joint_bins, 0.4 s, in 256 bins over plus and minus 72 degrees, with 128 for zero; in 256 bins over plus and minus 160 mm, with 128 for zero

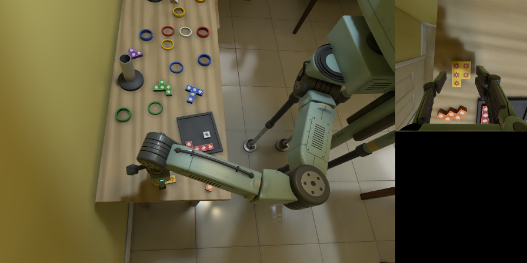R joints -69 95 84 90 -95 -96 151, 732 222 52, 0 0 -100, 13 -99 0, 63. Torso joints 605. Base. Camera 699 395 809, -12 -39 -91, -99 9 9

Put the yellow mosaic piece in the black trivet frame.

128 125 130 129 131 130 128 78 128 128 128 128
